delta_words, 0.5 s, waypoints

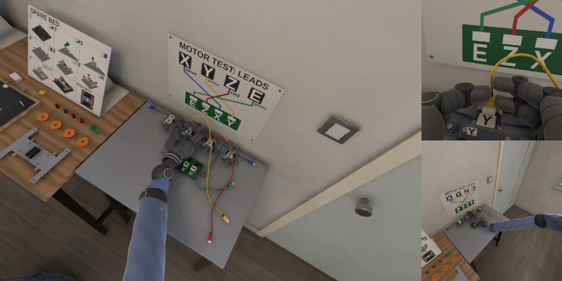R 35 757 566, 35 7 93, 94 -4 -35, 2, tips 0 -12 156, 15 9 159, -15 15 160. Base. Camera 838, 12 83 54, 99 -15 0

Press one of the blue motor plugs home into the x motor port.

R down 3 tipaway 0 open 17t500490503i500510501m500504500 B500500500
